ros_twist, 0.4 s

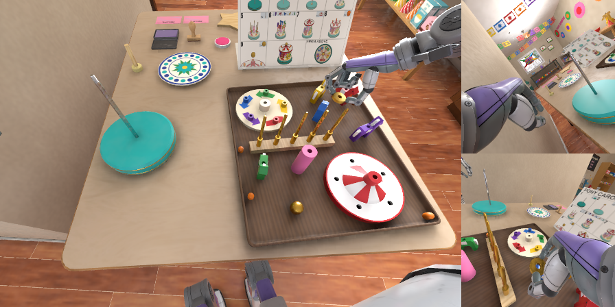R 449 -418 846, -17 32 -93, 89 45 -1, 19, tips 17 23 107, 17 69 108, 6 45 62, -10 43 55. L 518 362 909, 43 -24 -87, -76 42 -50, 10, tips 15 -34 125, 21 -60 126, 4 -59 125, -12 -60 122. Base. Head -18 59. Camera 174 -21 1205, 48 -16 -86, -31 -95 0

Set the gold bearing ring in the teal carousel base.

right_twist: {linear: {x: 0.041, y: 0.222, z: 0.059}, angular: {x: 0.00, y: 0.01, z: 0.21}}
right_gripper: {position: 0.004}
right_thumb: {thumb_x: 0.003, thumb_y: 0.002, thumb_z: -0.002}
right_index: {index_x: 0.002, index_y: -0.003, index_z: 0.000}
right_middle: {middle_x: 0.000, middle_y: 0.000, middle_z: 0.000}
right_ring: {ring_x: 0.000, ring_y: 0.000, ring_z: 0.000}
left_twist: {linear: {x: 0.000, y: 0.000, z: 0.000}, angular: {x: 0.00, y: 0.00, z: 0.00}}
left_gripper: {position: 0.010}
left_thumb: {thumb_x: 0.000, thumb_y: 0.000, thumb_z: 0.000}
left_index: {index_x: 0.000, index_y: 0.000, index_z: 0.000}
left_middle: {middle_x: 0.000, middle_y: 0.000, middle_z: 0.000}
left_ring: {ring_x: 0.000, ring_y: 0.000, ring_z: 0.000}
cmd_vel: {linear: {x: 0.000, y: 0.000}, angular: {z: 0.000}}
head: {pan: 0.00, tilt: 0.00}
